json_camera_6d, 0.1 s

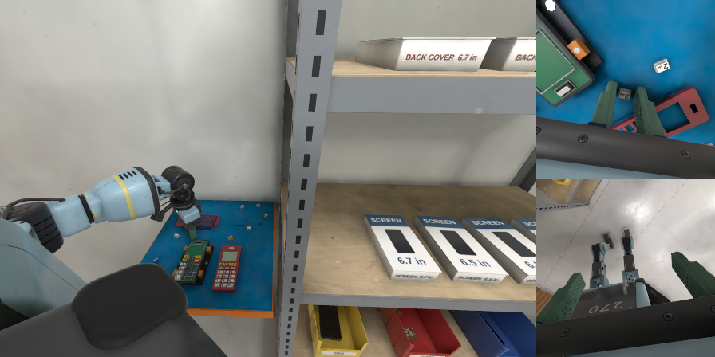R 224 182 69, 0 86 52, 78 32 -54, 110. L -256 182 720, 0 85 53, -65 -40 64, 23. Base. Head 39 32. Camera 548, 0 -85 -52
{"right": {"position": [0.224, 0.182, 0.069], "rotation": [0.629, -0.403, 0.665, 0.777, 0.325, -0.538], "gripper": 0.110}, "left": {"position": [-0.256, 0.182, 0.720], "rotation": [-0.759, 0.341, -0.555, -0.651, -0.402, 0.644], "gripper": 0.023}, "base": [0.000, 0.000, 0.000], "head": [0.681, 0.550]}

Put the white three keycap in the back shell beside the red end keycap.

{"right": {"position": [0.224, 0.181, 0.069], "rotation": [0.629, -0.403, 0.665, 0.778, 0.325, -0.538], "gripper": 0.110}, "left": {"position": [-0.256, 0.182, 0.720], "rotation": [-0.759, 0.341, -0.555, -0.651, -0.402, 0.644], "gripper": 0.010}, "base": [0.000, 0.000, 0.000], "head": [0.680, 0.550]}
